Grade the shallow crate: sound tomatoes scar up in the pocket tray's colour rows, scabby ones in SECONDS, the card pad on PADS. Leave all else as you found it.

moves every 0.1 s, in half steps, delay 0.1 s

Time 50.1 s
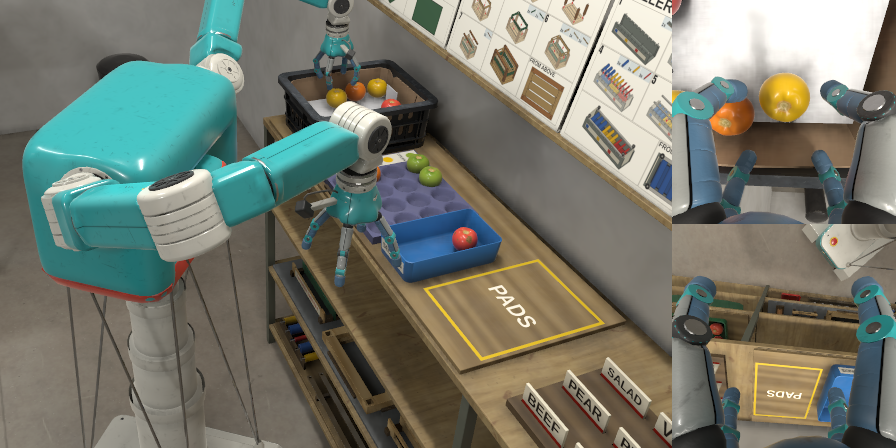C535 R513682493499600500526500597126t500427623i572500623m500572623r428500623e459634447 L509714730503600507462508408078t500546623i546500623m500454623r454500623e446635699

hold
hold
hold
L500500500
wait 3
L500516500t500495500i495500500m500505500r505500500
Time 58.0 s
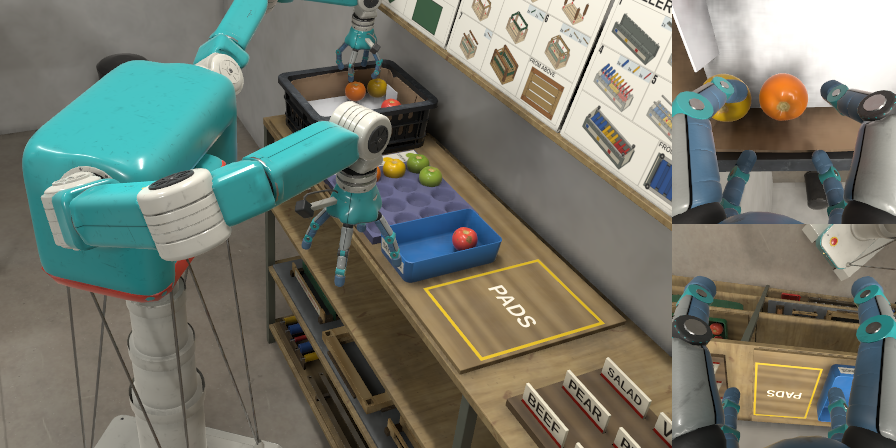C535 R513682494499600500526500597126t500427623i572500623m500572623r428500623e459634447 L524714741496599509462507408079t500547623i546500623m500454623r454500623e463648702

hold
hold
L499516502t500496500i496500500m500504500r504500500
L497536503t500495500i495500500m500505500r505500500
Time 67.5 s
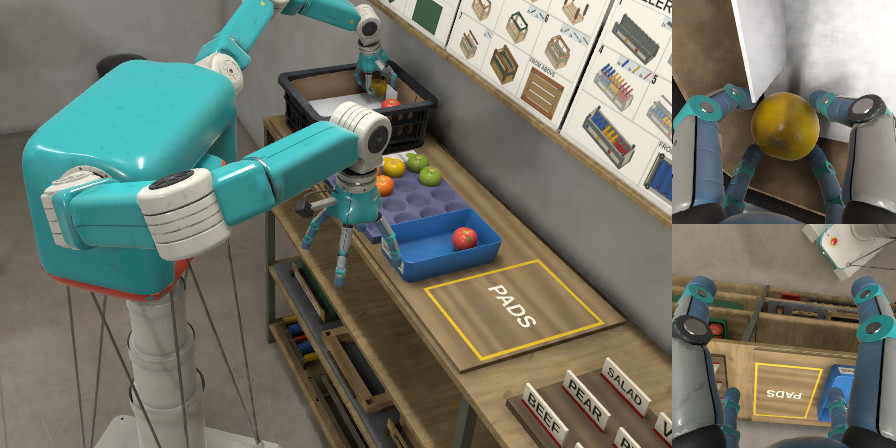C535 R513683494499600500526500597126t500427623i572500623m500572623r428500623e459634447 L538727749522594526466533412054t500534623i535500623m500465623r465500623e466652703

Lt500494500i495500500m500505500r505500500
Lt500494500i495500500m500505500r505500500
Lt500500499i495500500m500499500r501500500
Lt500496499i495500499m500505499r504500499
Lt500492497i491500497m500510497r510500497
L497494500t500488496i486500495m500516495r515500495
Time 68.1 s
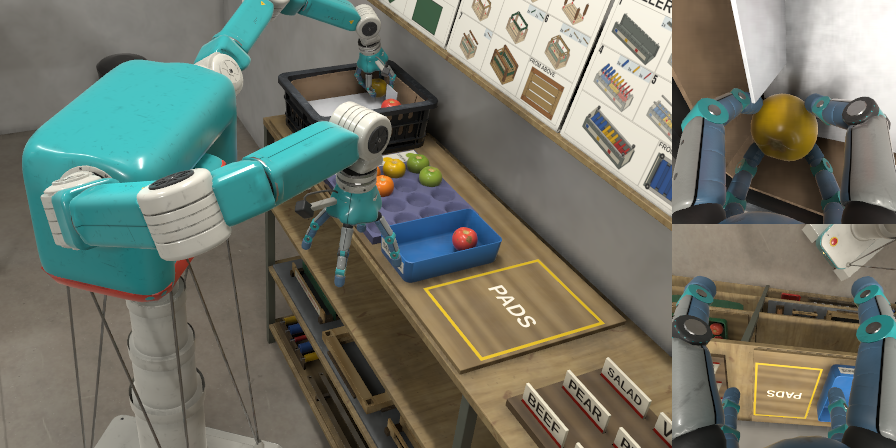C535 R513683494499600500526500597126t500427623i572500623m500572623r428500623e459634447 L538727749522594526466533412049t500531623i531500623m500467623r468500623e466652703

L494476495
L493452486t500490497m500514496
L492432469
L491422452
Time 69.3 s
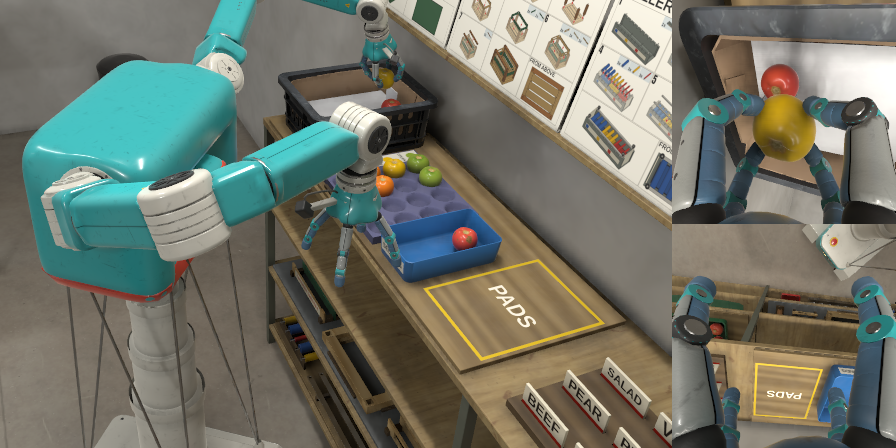C535 R513682494499600500526500597126t500427623i572500623m500572623r428500623e459634447 L540703704521595524466530411046t500529623i530500623m500469623r469500622e458642701

L516492392496500502500
L516492392
L516494392
L516496392497500500500
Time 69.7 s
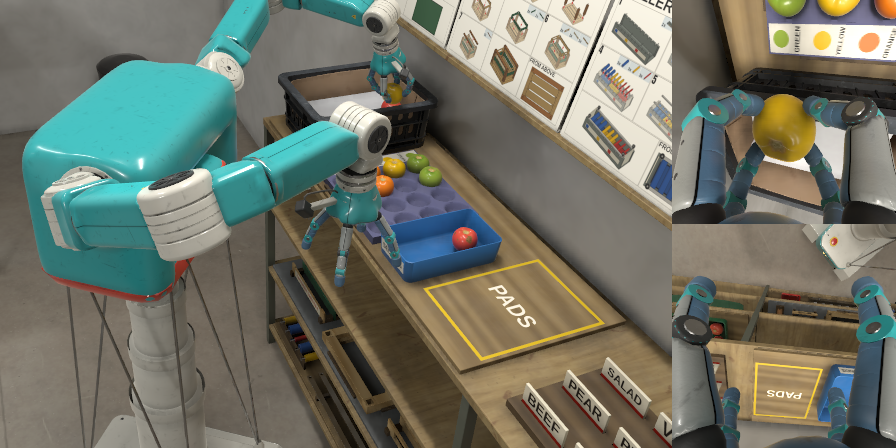C535 R513682494500600500526500597126t500427623i572500623m500572623r428500623e459634447 L544702680520595523466528410046t500529623i530500623m500469623r469500622e469650701

L516506392496500502500
L516518395e577546474
L518538405e574548469
L518558418497500500500e563550470
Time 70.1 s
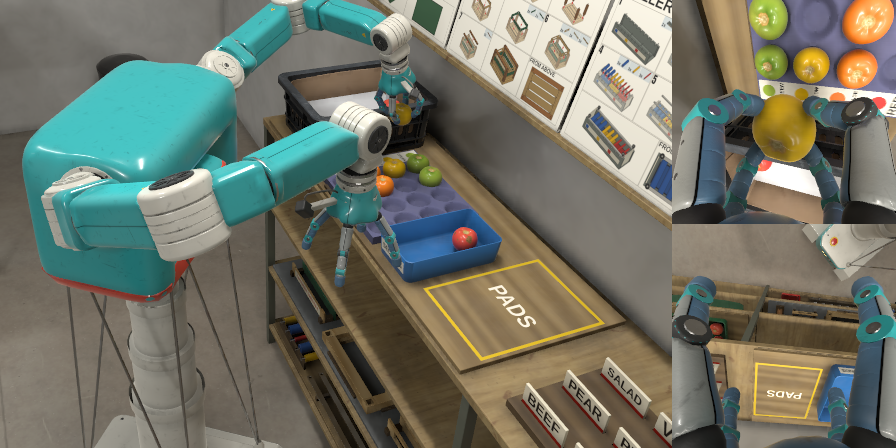C535 R513683493500600500526500597126t500427623i572500623m500572623r428500623e459634447 L548707657519596521466527410046t500529623i530500623m500469623r469500622e486660696

L515578439496502502500
L514588459
L511588478497500500500
L508578491
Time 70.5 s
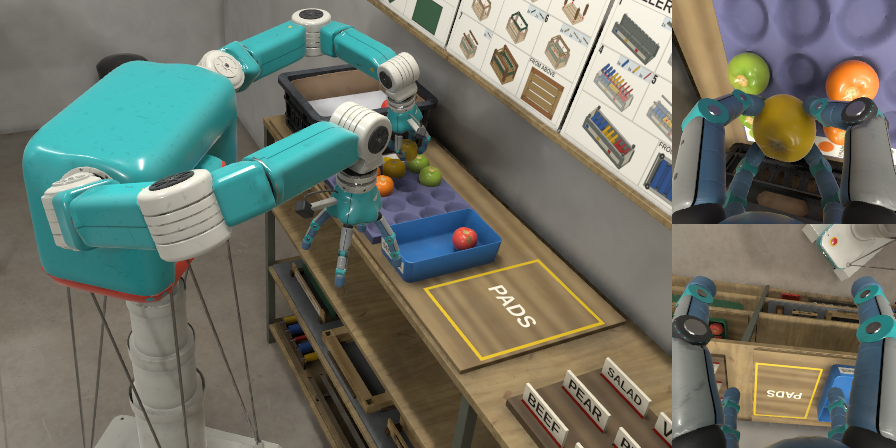C535 R513683493499600500526500597126t500427623i572500623m500572623r428500623e459634447 L552728647518596519465524410046t500529623i530500623m500469623r469500622e494671691

L507566498
L504554501
L502540501
L500526500m499513496
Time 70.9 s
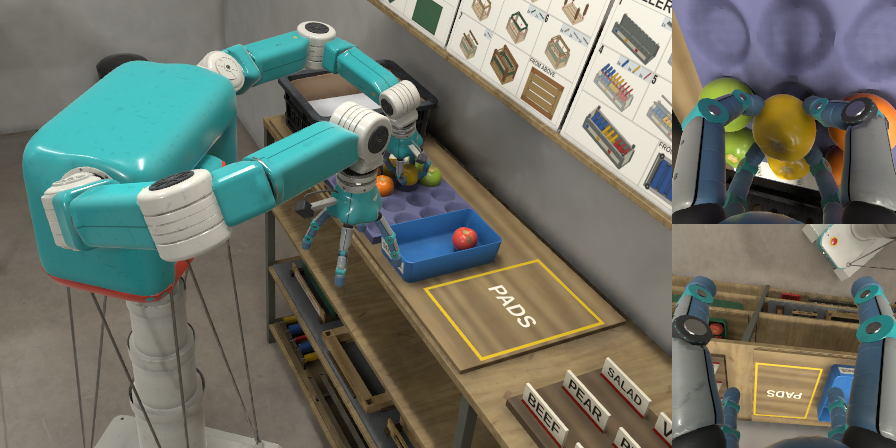C535 R513683493499600500526500597126t500427623i572500623m500572623r428500623e459634447 L553739647518596519465524410046t500529623i530500623m500469623r469500622e495677690

L500512500m499513496
Lm499513496
Lm499513496
Lm499513496
Lm499513496
Lm499513496
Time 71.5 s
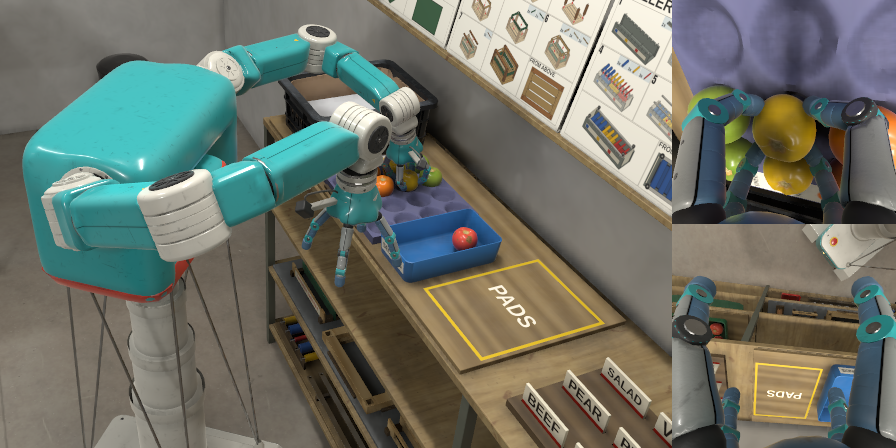C535 R513683493499600500526500597126t500427623i572500623m500572623r428500623e459634447 L553740647518596519465524410048t500530623i531500623m500468623r468500623e495678690

Lt500495499i494500499m499506499r507500499
Lt500499500i499500500m500501500r501500500
L497494500t500501500i501500500m500499500r499500500
Lt500503500i503500500m500497500r497500500
L496482499500496500500t500504500i504500500m500497500r497500500
L494462498498488496500t500508500i508500500m500492500r492500500
L490440502498478493500t500514500i513500500m500487500r487500500
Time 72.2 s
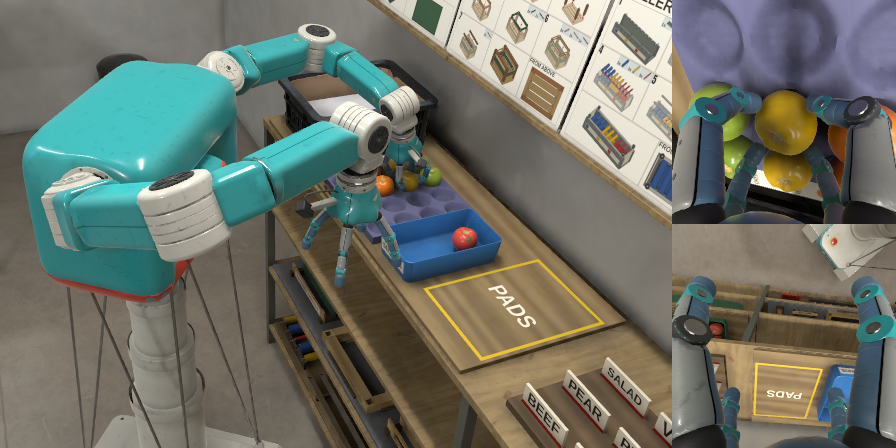C535 R513683493499600500526500597126t500427623i572500623m500572623r428500623e459634447 L553736647519596519469524408057t500535623i535500623m500464623r464500623e495676690

L484426513498470490500m500489500r489500500
L479422524496466489500
L479428537495464488500
L478438547495464488500
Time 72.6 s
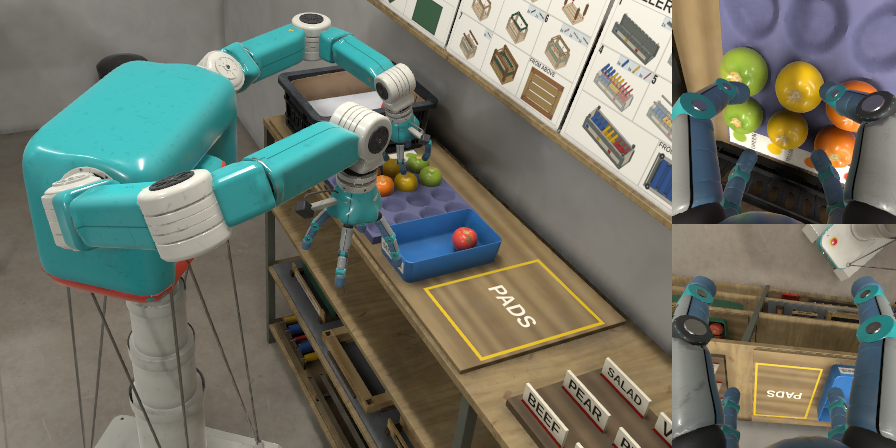C535 R513683493499600500526500597126t500427623i572500623m500572623r428500623e459634447 L550723650521595521490524403078t500546623i545500623m500454623r454500623e489668694

L477450554495464488500i501500500
L477458557495464488500
L478464560493464486500
L479470561493464486500
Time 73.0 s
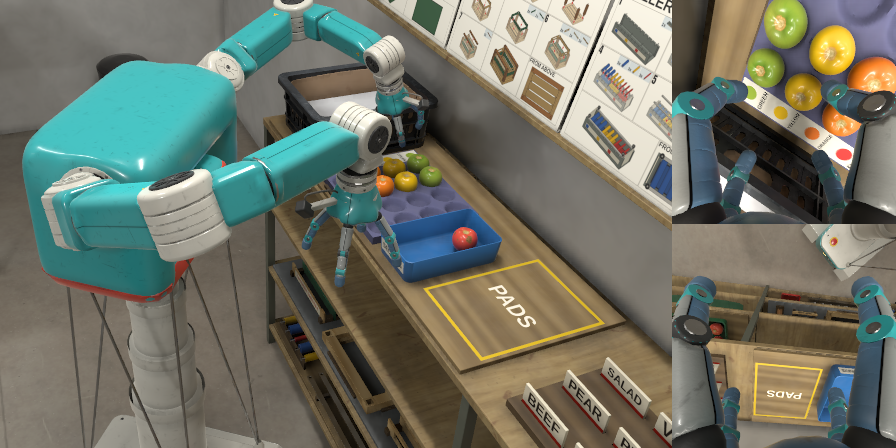C535 R513683493499600500526500597126t500427623i572500623m500572623r428500623e459634447 L545712664525594524523518404079t500547623i546500623m500454623r454500623e477658700

L481474562493466486500
L479476564493466486500
L479478564493466486500
L481482565493464486500
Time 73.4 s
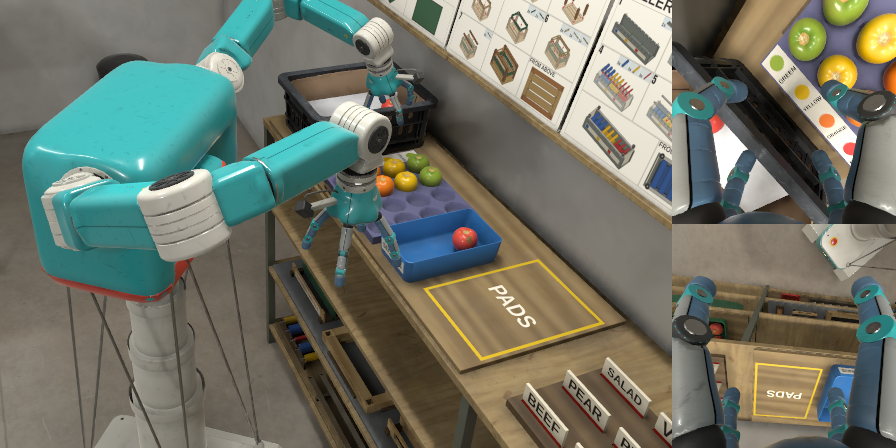C535 R513683494499600500526500597126t500427623i572500623m500572623r428500623e459634447 L541707676528592526546511412079t500547623i546500623m500454623r454500623e464646701

L481484568492464485500
L483486569492466485500
L484488571492466485500
L487498573490466487500
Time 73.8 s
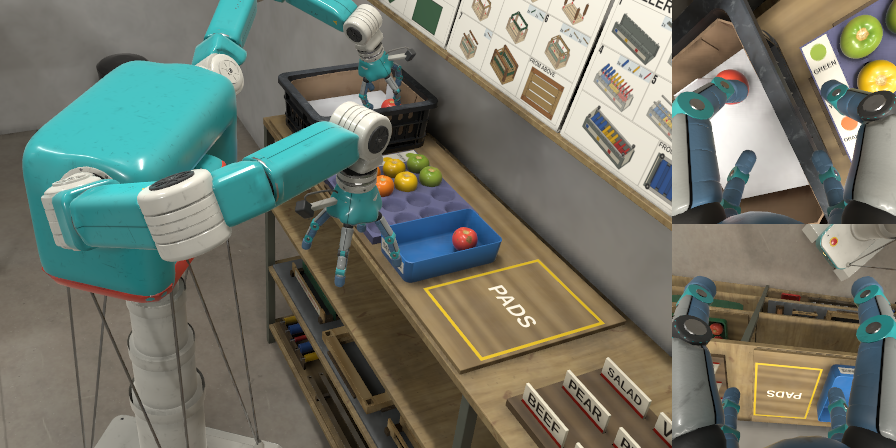C535 R513682493499600500526500597126t500427623i572500623m500572623r428500623e459634447 L538704691531591528568499427079t500547623i546500623m500454623r454500623e454637699

L493510576490466484500
L501526572490468484500
L512542563492468485500
L518548547492472488500
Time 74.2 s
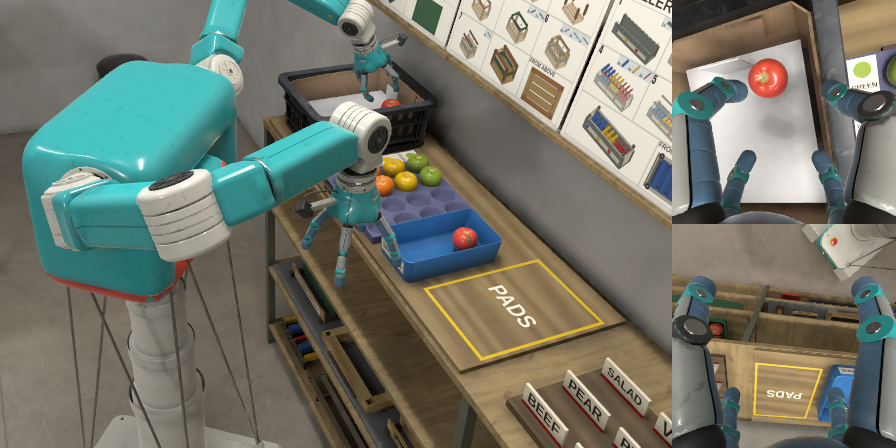C535 R513682493500600500526500597126t500427623i572500623m500572623r428500623e459634447 L537708707534589530583486447079t500547623i546500623m500454623r454500623e452635699

L518546528495480490500
L512530513497488495500
L505510504
hold
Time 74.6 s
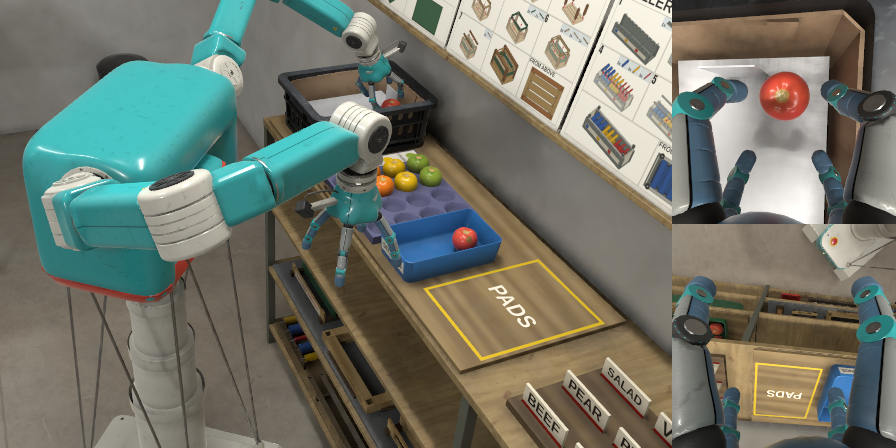C535 R513683494499600500526500597126t500427623i572500623m500572623r428500623e459634447 L541717713535588531589479459079t500547623i546500623m500454623r454500623e456639700

L499498502501500498500
hold
hold
L506514505t500495500i495500500m500505500r505500500
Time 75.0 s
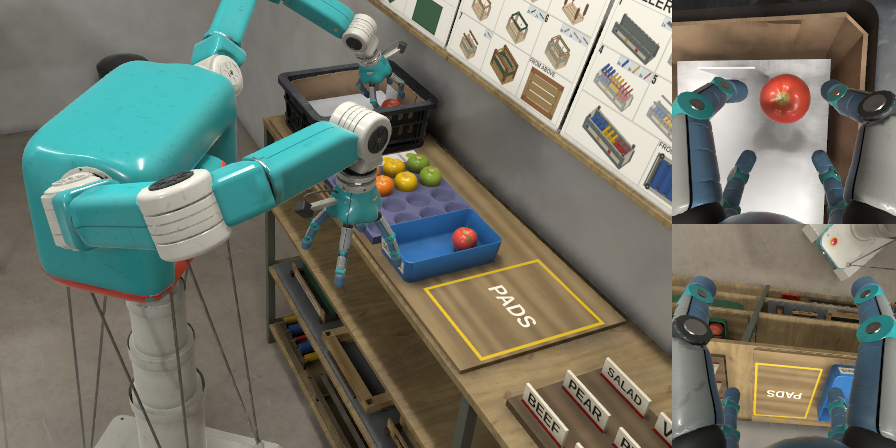C535 R513682493499600500526500597126t500427623i572500623m500572623r428500623e459634447 L541717713536588532589479459079t500547623i546500623m500454623r454500623e456639700

L515530513
L520538517t500495500i495500500m500505500r505500500
L518534516t500495500i495500500m500505500r505500500
L514528512t500495500i495500500m500505500r505500500
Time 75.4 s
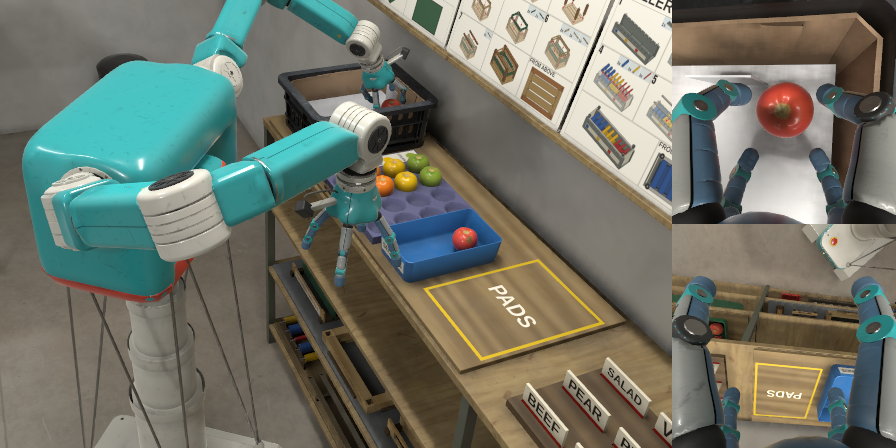C535 R513683494499600500526500597126t500427623i572500623m500572623r428500623e459634447 L544723715536588532589479459070t500542623i542500623m500458623r458500623e461645702

L511520509t500495500i495500500m500505500r505500500
L506510505t500495500i495500500m500505500r505500500
Lt500495500i495500500m500505500r505500500
Lt500494500i495500500m500505500r505500500
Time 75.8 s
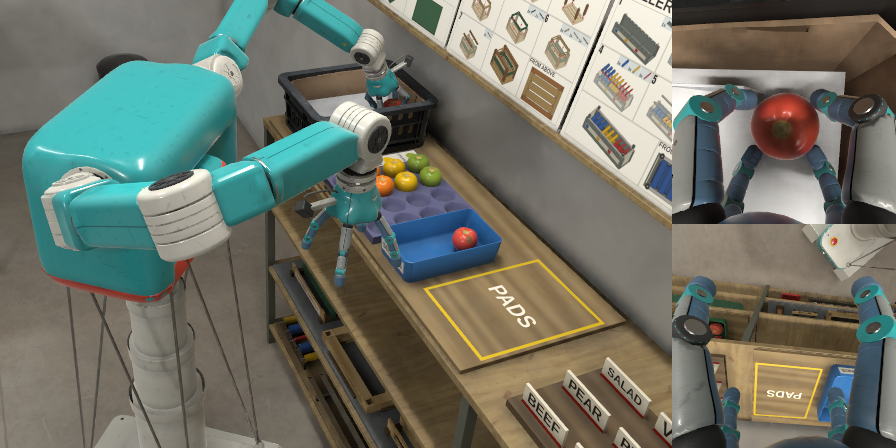C535 R513683494499600500526500597126t500427623i572500623m500572623r428500623e459634447 L546728717536588532589479459056t500535623i535500623m500464623r464500623e463647702

Lt500494500i495500500m500505500r505500500
Lt500499500i495500500m500505500r505500500
Lt500497499i497500499m500503499r503500499
Lt500493498i492500498m500508498r508500498
Lt500489497i487500496m500513496r513500496
L497494500t500489497i486500496m500514496r514500496
L491478495499506502500
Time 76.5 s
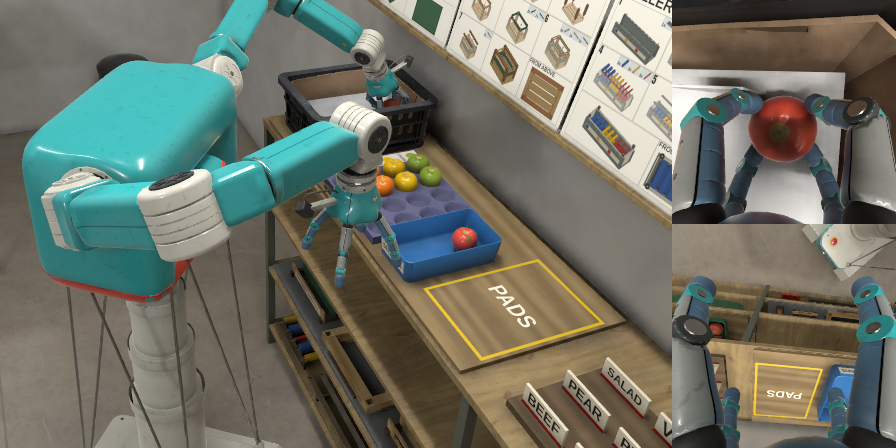C535 R513683494499600500526500597126t500427623i572500623m500572623r428500623e459634447 L546727717536588532589479459049t500531623i531500623m500468623r468500623e463647702

L485456487498514506500
L476438476499522510500i487500496
L468428470500526513500
L463430460498530511500e457464492
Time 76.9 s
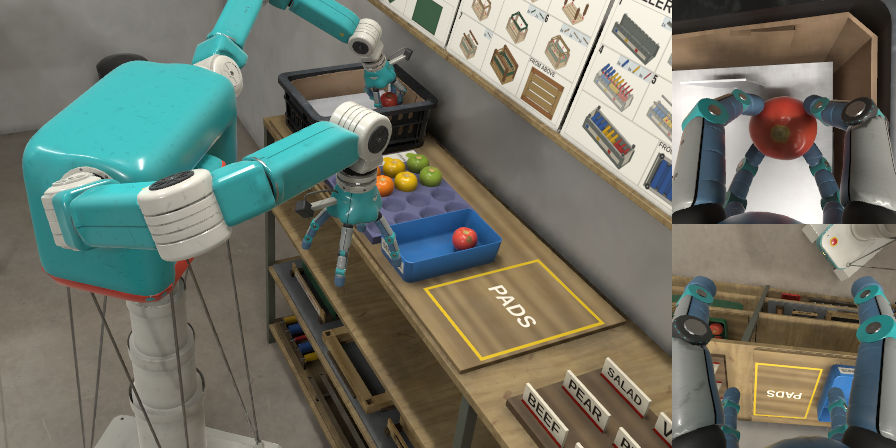C535 R513682494499600500526500597126t500427623i572500623m500572623r428500623e459634447 L542718713534590527584483449048t500530623i530500623m500469623r469500623e456639700

L461436450498534511500
L462446443497536513500
L463458442497534513500
L466468439497534510500
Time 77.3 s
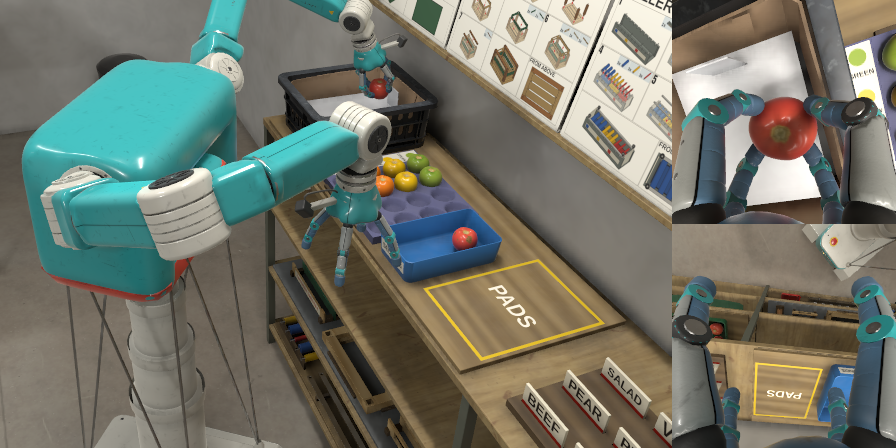C535 R513683494499600500526500597126t500427623i572500623m500572623r428500623e459634447 L533705700531594516568490427048t500530623i530500623m500469623r470500623e448633698

L465478436495536509500
L465486433496536507500
L468492433496536507500
L470498434495536506500
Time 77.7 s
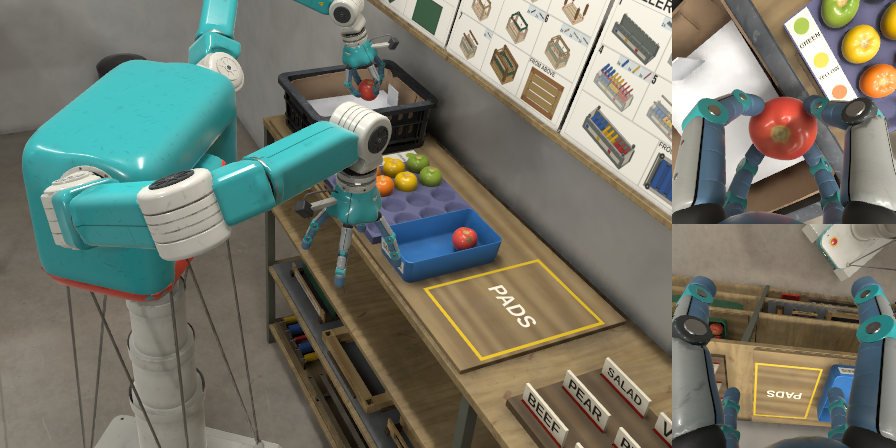C535 R513682494499600500526500597126t500427623i572500623m500572623r428500623e459634447 L527702687529596507549491413048t500530623i530500623m500469623r470500623e443631697

L471504436495534506500
L470510434495534506500
L472516434495536503500
L475526437493536502500
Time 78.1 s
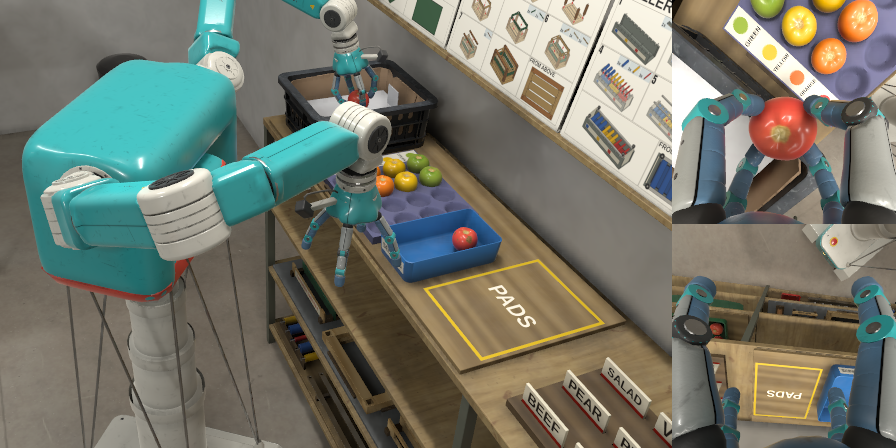C535 R513682494499600500526500597126t500427623i572500623m500572623r428500623e459634447 L521704672525597496525489404048t500530623i530500623m500469623r470500623e442632697

L478536439493536502500
L482546445494536500500
L485554450493536499500
L490564457493536499500
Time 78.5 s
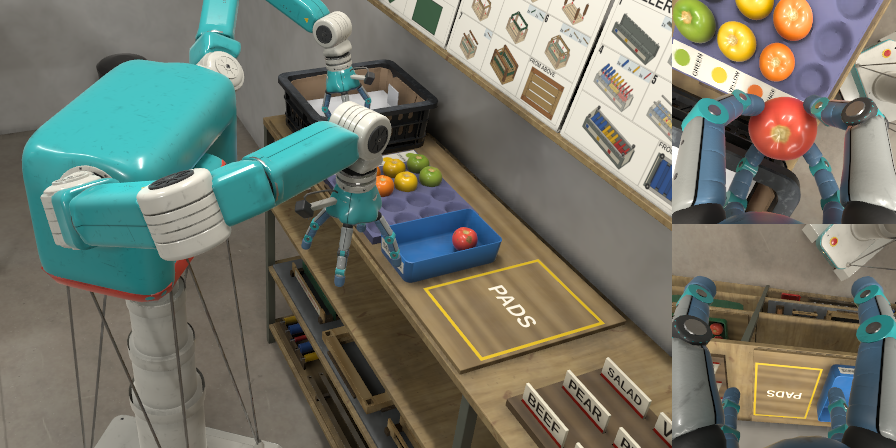C535 R513682494499600500526500597126t500427623i572500623m500572623r428500623e459634447 L516713659522596485498485401048t500530623i530500623m500469623r470500623e446635699

L496570465493534496500
L499572473493532496500
L501568480494528498500
L502558489494522498500
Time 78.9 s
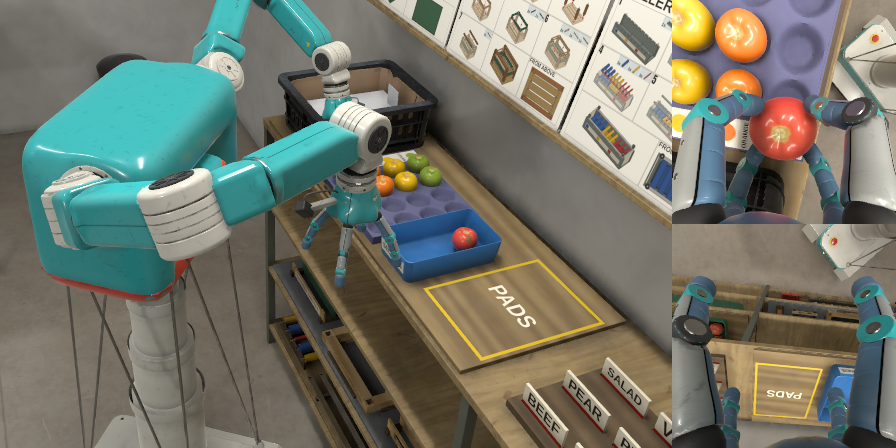C535 R513682493500600500526500597126t500427623i572500623m500572623r428500623e459634447 L516729652518595475473480406048t500530623i530500623m500469623r470500623e457642701

L504546493495516496500
L502534494497512497500
L500524497498508499500
L500512500
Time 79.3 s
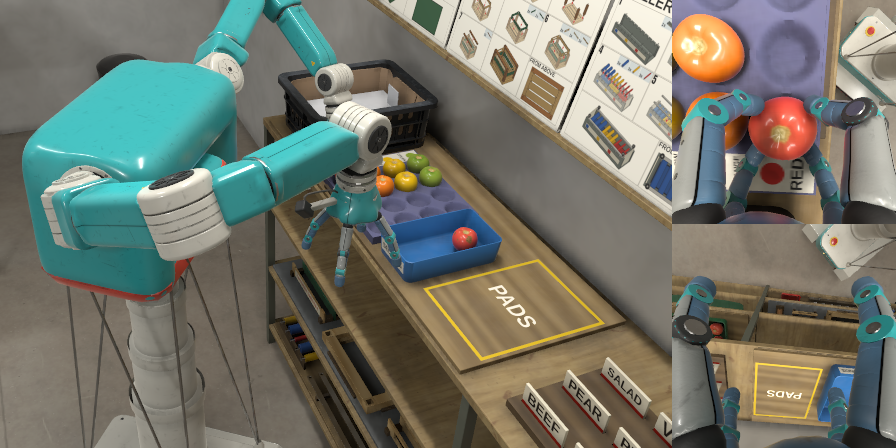C535 R513683493499600500526500597126t500427623i572500623m500572623r428500623e459634447 L516739650516594470461478410048t500530623i530500623m500469623r470500623e462647702

hold
hold
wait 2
Lt500493497i491500497m500510497r509500497
L499494502t500498499i497500499m500503499r503500499
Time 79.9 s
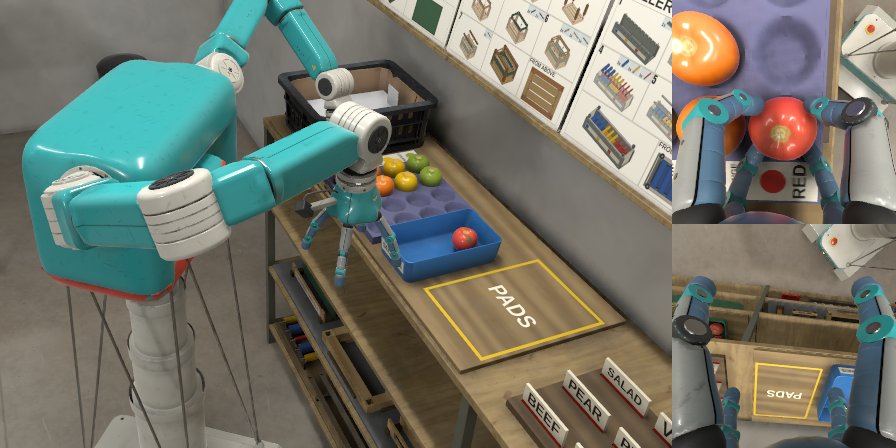C535 R513683493499600500526500597126t500427623i572500623m500572623r428500623e459634447 L516740650516594470461478410048t500530623i530500623m500468623r469500623e462647702

Lt500501500i501500500m500499500r499500500
L499490502t500502500i502500500m500498500r498500500
L496474505t500503500i503500500m500497500r497500500
L495454509t500504500i504500500m500496500r496500500
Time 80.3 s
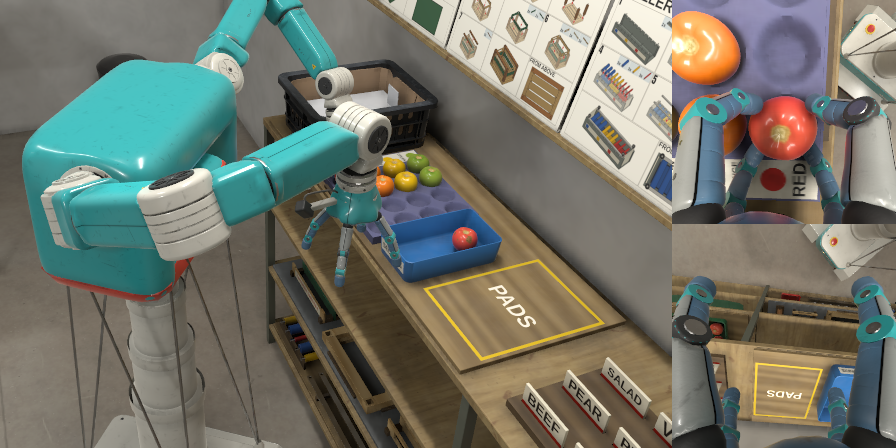C535 R513683494499600500526500597126t500427623i572500623m500572623r428500623e459634447 L516738651517594470461478410053t500533623i533500623m500466623r467500623e460645702

L494432516501500498500t500506500i505500500m500496500r495500500
L498416524504500498500t500504500i504500500e446466493
L501408535508500497500
L506410548512498495500
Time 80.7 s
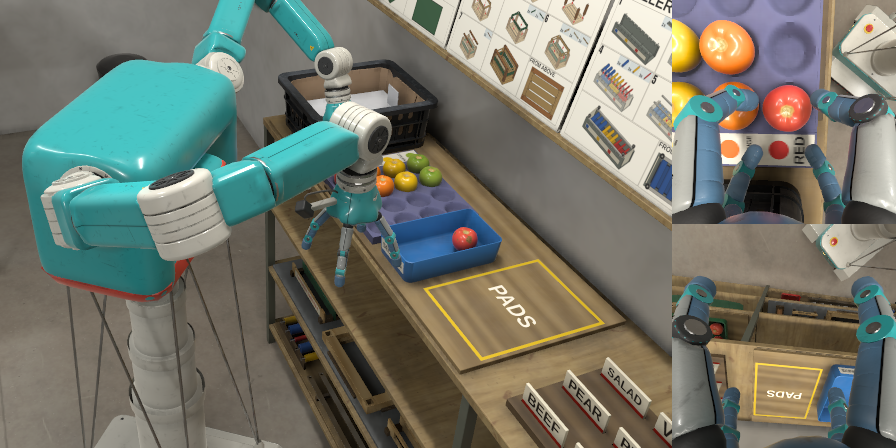C535 R513683493499600500526500597126t500427623i572500623m500572623r428500623e459634447 L516723655518594472461481410061t500538623i537500623m500463623r463500623e449638700

L513418561515498495500i501500500
L521430571518498494500
L529446580519498493500
L535460588521496491500
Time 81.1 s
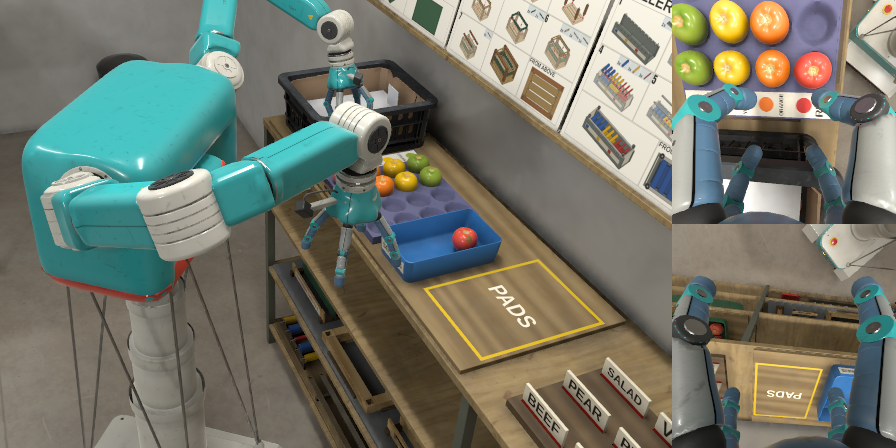C535 R513682493500600500526500597126t500427623i572500623m500572623r428500623e459634447 L520707669523596484462494408062t500538623i538500623m500462623r462500623e442634698

L537474592521496491500
L538486594519498493500
L541494596519498493500
L543498595521496491500
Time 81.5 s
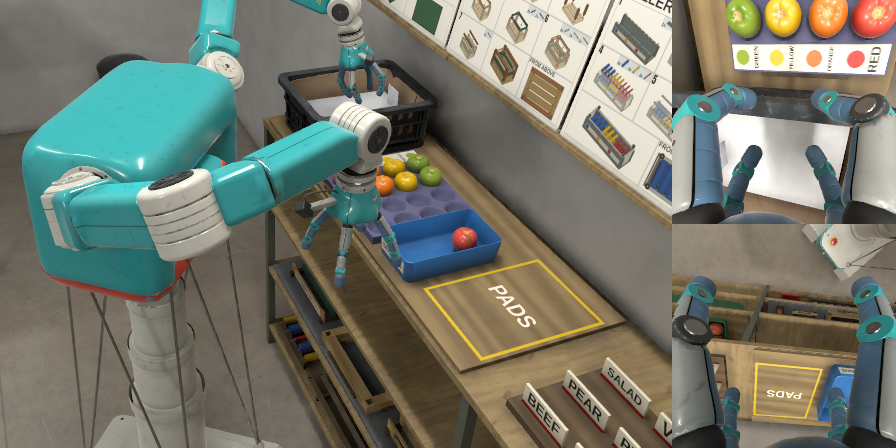C535 R513682493500600500526500597126t500427623i572500623m500572623r428500623e459634447 L528702689528596498464509407062t500538623i538500623m500462623r462500623e444634699

L541500593518496492500
L541502593516498493500
L543508595514498493500
L541514591510498495500
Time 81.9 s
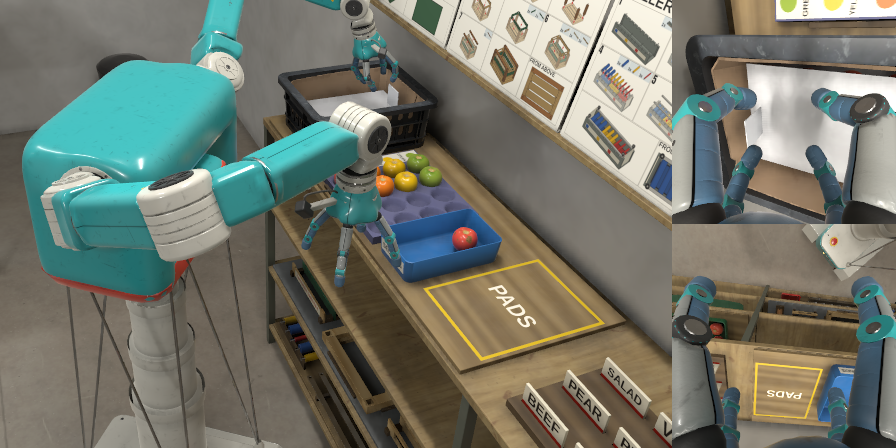C535 R513682493500600500526500597126t500427623i572500623m500572623r428500623e459634447 L538703710533594511466523409062t500538623i538500623m500462623r462500623e451638700

L534516577
L524514558
L512508532
hold
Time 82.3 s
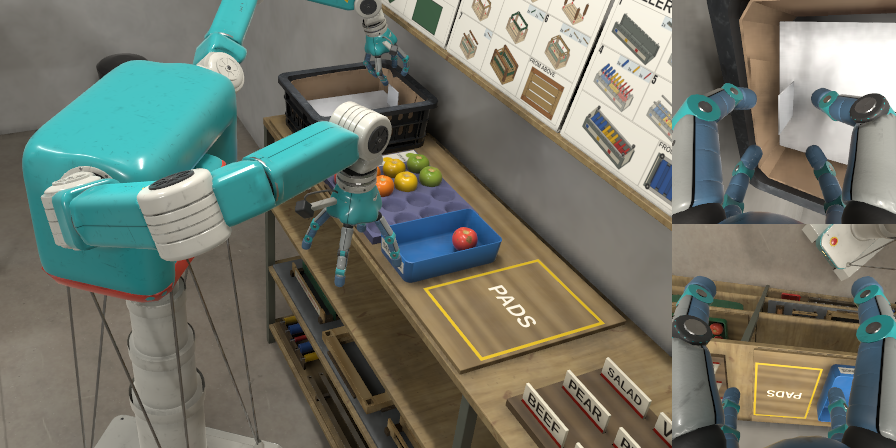C535 R513683494500600500526500597126t500427623i572500623m500572623r428500623e459634447 L545707725534593514467526409062t500538623i538500623m500462623r462500623e457643702

L500498500
hold
L500500503t500496500i496500500m500504500r504500500
L505510512499500502500t500495500m500505500
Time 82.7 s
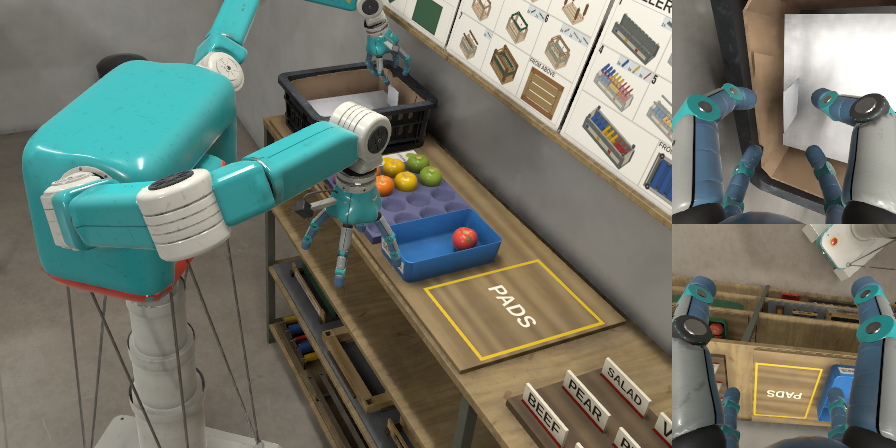C535 R513682493499600500526500597126t500427623i572500623m500572623r428500623e459634447 L545707726534593514467526409062t500538623i538500623m500462623r462500623e458643702

L509522523t500495500i495500500m500505500r505500500
L511530528499502504500t500495500i496500500m500505500r504500500
L509534526t500495500i496500500m500505500r504500500
L507538519499502502500t500495500i496500500m500505500r504500500
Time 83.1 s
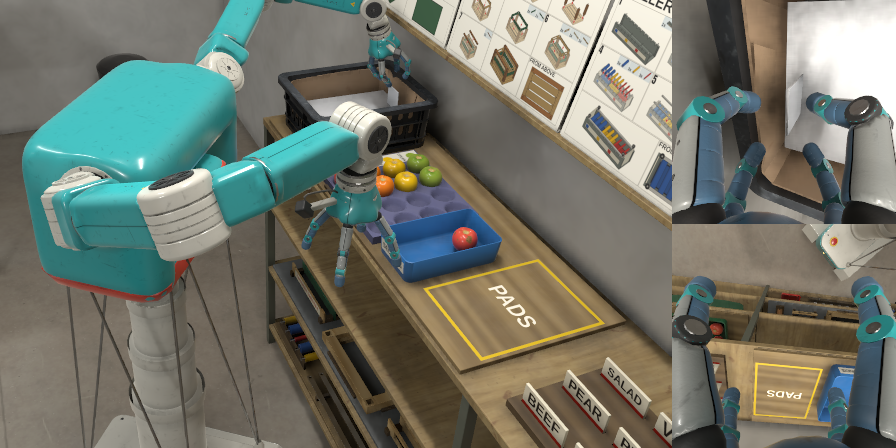C535 R513683494499600500526500597126t500427623i572500623m500572623r428500623e459634447 L547714731532594513466525409048t500531623i532500623m500469623r468500623e463648702

L504540514t500495500i496500500m500505500r504500500
L502540507t500495500i496500500m500505500r504500500
L499536502t500495500i496500500m500505500r504500500
L497528500t500495500i496500500m500505500r504500500
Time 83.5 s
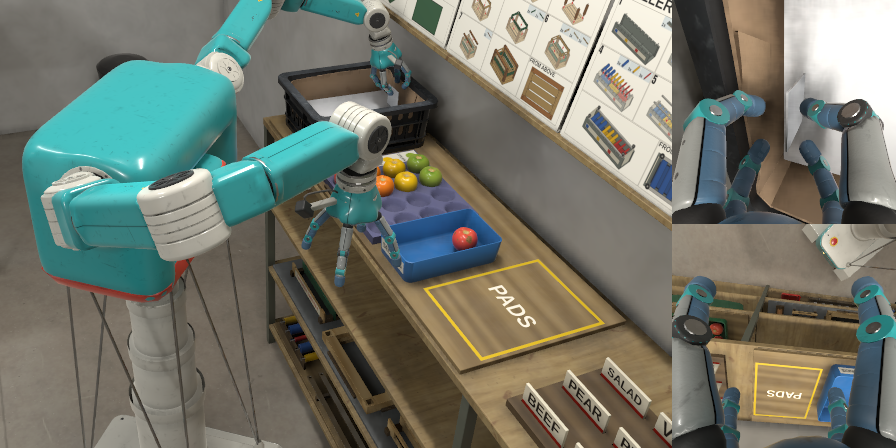C535 R513683494499600500526500597126t500427623i572500623m500572623r428500623e459634447 L548723733532594513465524409036t500524623i527500623m500475623r473500623e466651703

L498518499t500495500i496500500m500505500r504500500
L500508500t500495500i496500500m500505500r504500500
Lt500495500i496500500m500505500r504500500
L497498500t500495500i496500500m500505500r504500500
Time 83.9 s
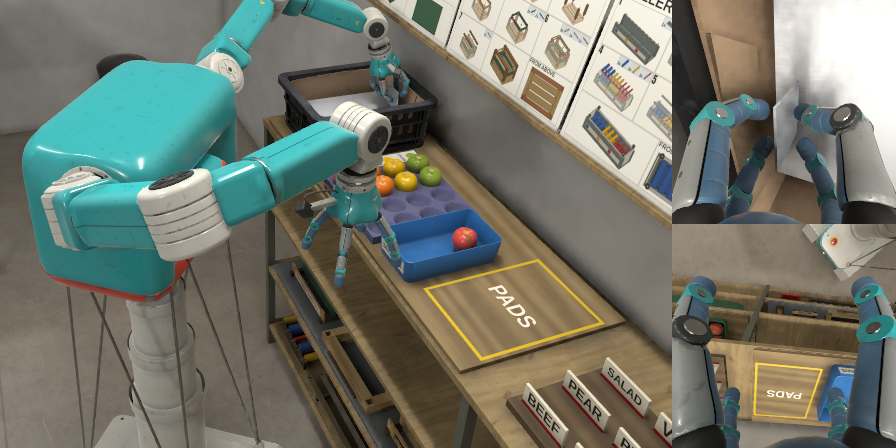C535 R513683493499600500526500597126t500427623i572500623m500572623r428500623e459634447 L548725733532594513465524409024t500518623i523500623m500480623r477500623e467652703

Lt500495500i496500500m500505500r504500500
Lt500495500i496500500m500505500r504500500
Lt500495500i496500500m500505500r504500500
Lt500495500i496500500m500505500r504500500
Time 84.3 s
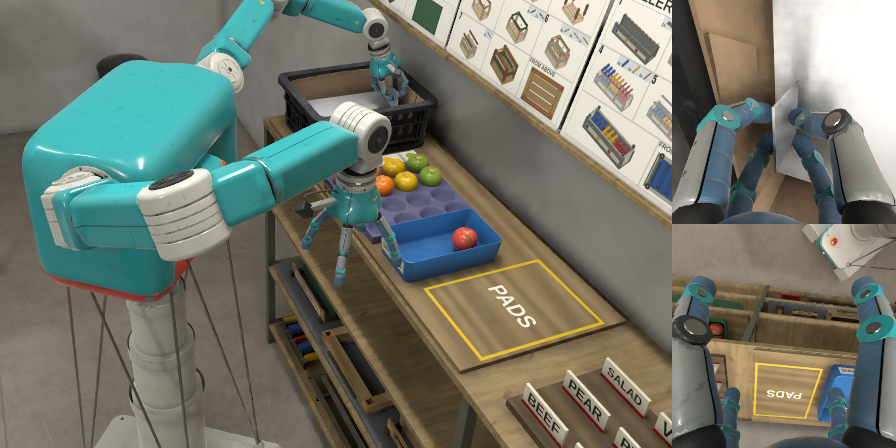C535 R513682493499600500526500597126t500427623i572500623m500572623r428500623e459634447 L548725733532594513465524409014t500513623i519500623m500485623r481500623e466652703

Lt500495500i495500500m500506500r505500500
Lt500495500i495500500m500506500r505500500
Lt500497499i495500500r505500500
Lt500500499i495500500m500501499r505500500
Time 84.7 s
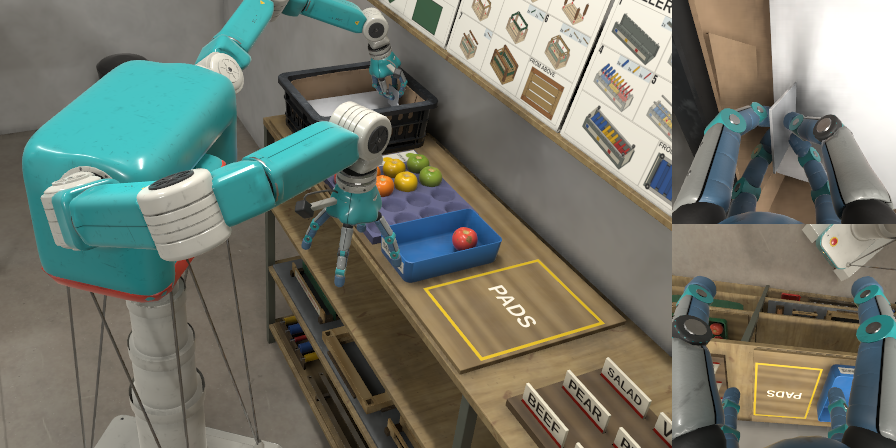C535 R513682493499600500526500597126t500427623i572500623m500572623r428500623e459634447 L548725733532594513465524409005t500508624i514500623m500489625r486500623e466652703

Li495500500r505500500
Li494500500r505500500
Li499500500r505500500
L500494500t500496498i494500497m500507497r505500497
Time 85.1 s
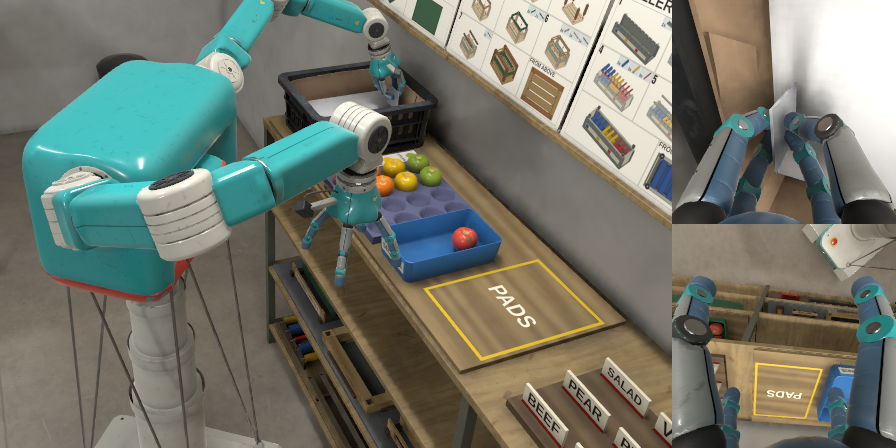C535 R513683493499600500526500597126t500427623i572500623m500572623r428500623e459634447 L548725733532594513465524409006t500509623i511500624m500489624r491500624e466652703

L496482499t500490494i485500490m500516491r514500491
L493464496t500485490i477500484m500524484r522500484
L490442494503498497500t500485490i476500483m500524483r524500482
L484428491502498494500i478500485m500523484
